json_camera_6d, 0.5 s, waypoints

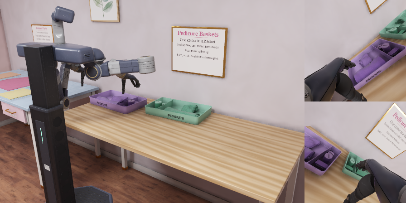R -154 -86 1868, 11 88 46, 65 -41 64, 96, tips 15 -12 123, 21 106 124, 4 106 126, -13 107 122, -28 104 102. L -484 -148 2104, 17 90 41, -68 41 -61, 96, tips 15 12 123, 21 -101 126, 4 -106 125, -12 -107 122, -27 -101 104. Base. Camera 751, -2 -95 -32
{"right": {"position": [-0.154, -0.086, 1.868], "rotation": [-0.753, -0.230, 0.617, 0.650, -0.409, 0.640], "gripper": 0.096, "thumb": [0.015, -0.012, 0.123], "index": [0.021, 0.106, 0.124], "middle": [0.004, 0.106, 0.126], "ring": [-0.013, 0.107, 0.122], "little": [-0.028, 0.104, 0.102]}, "left": {"position": [-0.484, -0.148, 2.104], "rotation": [0.713, 0.175, -0.679, -0.680, 0.408, -0.610], "gripper": 0.096, "thumb": [0.015, 0.012, 0.123], "index": [0.021, -0.101, 0.126], "middle": [0.004, -0.106, 0.125], "ring": [-0.012, -0.107, 0.122], "little": [-0.027, -0.101, 0.104]}, "base": [0.000, 0.000, 0.000]}

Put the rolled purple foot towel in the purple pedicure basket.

{"done": true}
